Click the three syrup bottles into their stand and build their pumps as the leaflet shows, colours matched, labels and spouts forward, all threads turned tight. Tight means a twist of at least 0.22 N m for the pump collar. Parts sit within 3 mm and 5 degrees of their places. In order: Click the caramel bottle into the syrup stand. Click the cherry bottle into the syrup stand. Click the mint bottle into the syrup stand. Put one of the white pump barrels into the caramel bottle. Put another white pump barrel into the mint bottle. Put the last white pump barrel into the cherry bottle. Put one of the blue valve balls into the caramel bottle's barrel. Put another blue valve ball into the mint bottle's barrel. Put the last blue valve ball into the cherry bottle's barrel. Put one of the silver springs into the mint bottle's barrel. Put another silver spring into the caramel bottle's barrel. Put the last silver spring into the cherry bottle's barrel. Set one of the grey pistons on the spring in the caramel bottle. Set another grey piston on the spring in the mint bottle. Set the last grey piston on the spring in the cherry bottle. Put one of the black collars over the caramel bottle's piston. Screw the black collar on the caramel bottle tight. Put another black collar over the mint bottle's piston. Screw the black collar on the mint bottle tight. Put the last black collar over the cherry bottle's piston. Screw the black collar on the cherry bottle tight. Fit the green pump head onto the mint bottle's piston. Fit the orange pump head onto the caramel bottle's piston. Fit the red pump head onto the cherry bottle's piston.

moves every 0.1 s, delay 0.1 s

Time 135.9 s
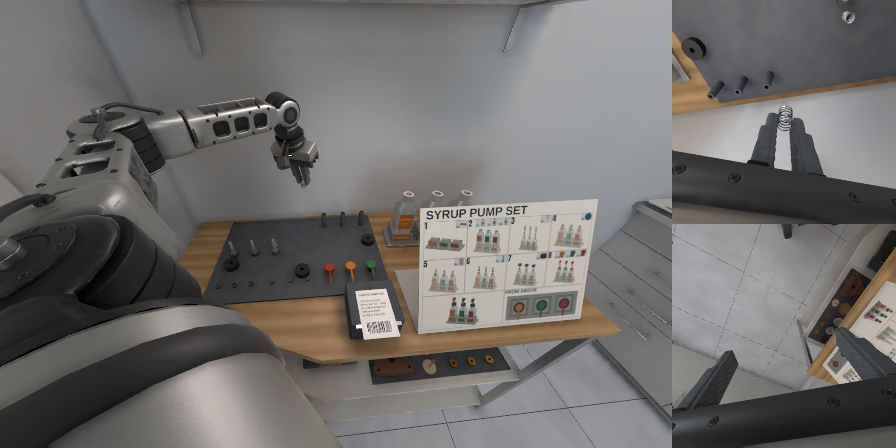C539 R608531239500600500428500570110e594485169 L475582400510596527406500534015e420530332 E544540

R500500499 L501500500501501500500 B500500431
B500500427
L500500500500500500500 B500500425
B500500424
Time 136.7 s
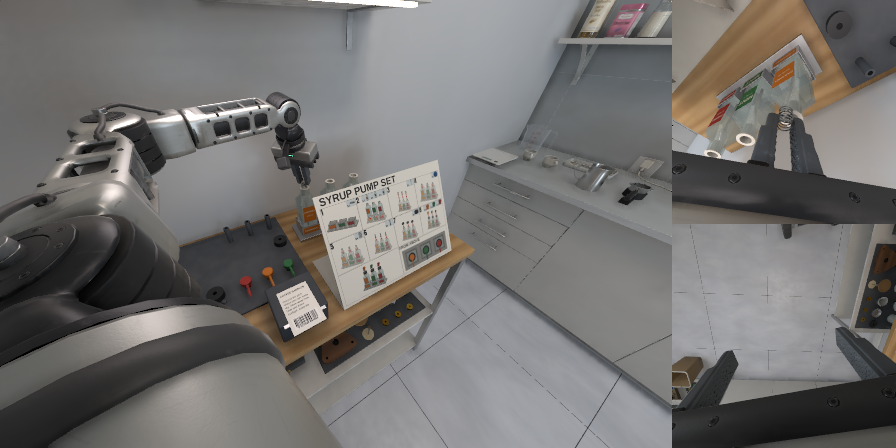C539 R608531239500600500428500570110e592485166 L475582400510596528406500535015e423530334 E544540

B500500444
B500500453
L499500500 B500500463
R499500501 B500500474
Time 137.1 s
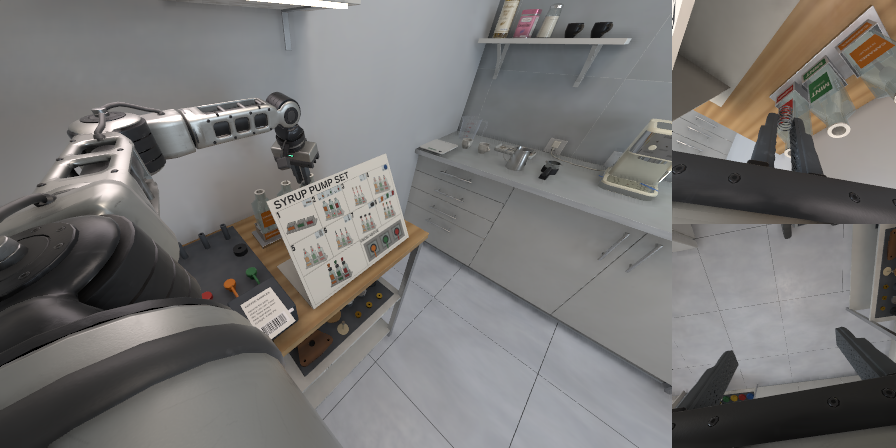C539 R608531239500600500428500570110e593485168 L475582400510596528406499535015e422530333 E544540

L499500500 B500500485
R500500502 L498500500 B501500494
R500500501 B508500499
B518500501
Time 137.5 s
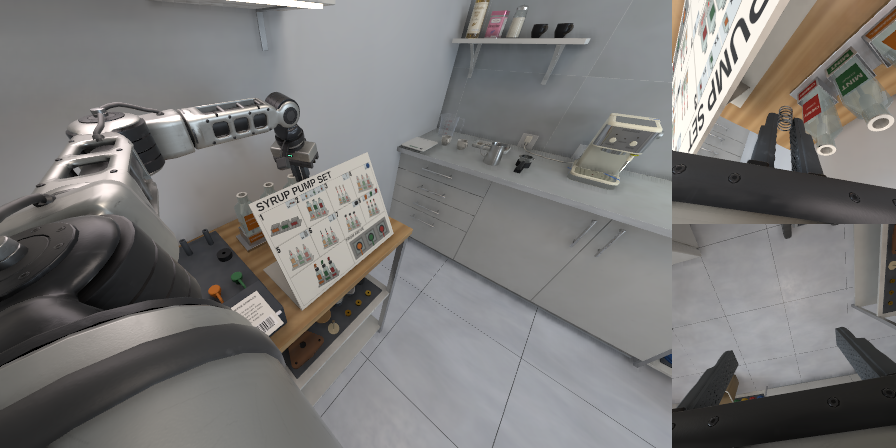C539 R608531240500600500428500570110e594485170 L475582400510596528406500535015e421530333 E544540

B529500500
L502501501 B540500499
B549500499
B555500499
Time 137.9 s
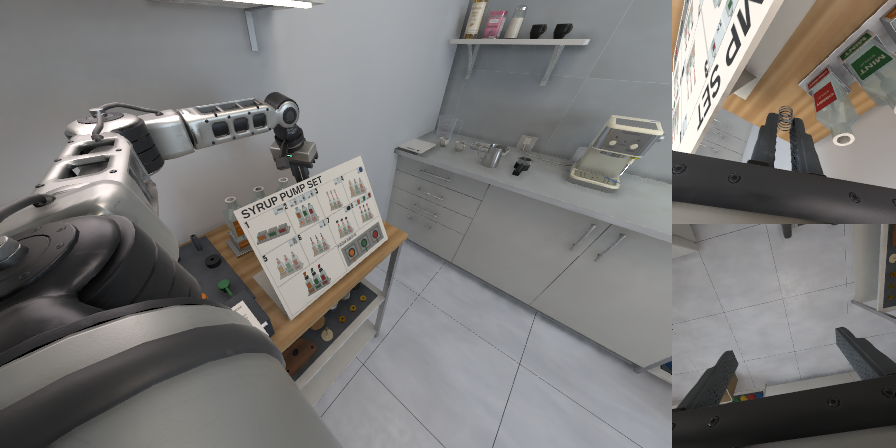C539 R608531239500600500428500570110e596485172 L475582400510595528406500535015e422530335 E544540

B560500499
B563500499
B564500500
B563500500
